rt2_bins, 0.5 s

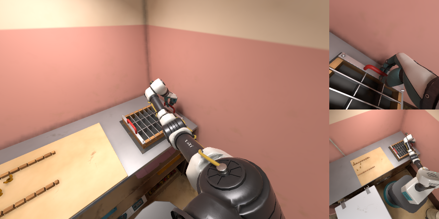R 522 -597 101, -2 -1 -100, -12 -99 1, 9, tips 15 34 124, 24 57 126, 6 58 126, -10 43 56, -22 42 51. Base. Head -45 38. Camera 67 -66 630, 53 -56 -64, -71 -70 2

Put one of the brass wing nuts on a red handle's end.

0 128 128 127 128 128 128 189 128 123 128 128 137 128 128 136 128 128 127 132 128 127 131 128 128 128 128 128
